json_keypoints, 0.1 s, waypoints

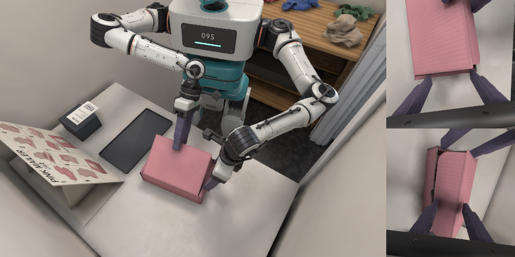R 487 -1 131, 57 -6 -82, 82 -8 57, 56. L 545 134 80, -3 -27 -96, -100 10 0, 89. Base. Camera 881 198 800, -56 -21 -80, -31 95 -3
{"right": {"points": [418.2, 6.2, 229.8, 455.6, 2.0, 109.7, 517.7, -4.0, 153.3]}, "left": {"points": [548.4, 166.8, 195.5, 490.8, 139.6, 80.0, 599.7, 128.7, 80.1]}, "base": [0.0, 0.0, 0.000]}

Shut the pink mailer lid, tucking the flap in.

{"right": {"points": [436.3, 4.5, 218.1, 466.1, 1.1, 95.8, 530.7, -5.2, 135.4]}, "left": {"points": [547.3, 166.2, 184.2, 489.9, 139.8, 68.4, 599.1, 129.2, 68.6]}, "base": [0.0, 0.1, 0.000]}
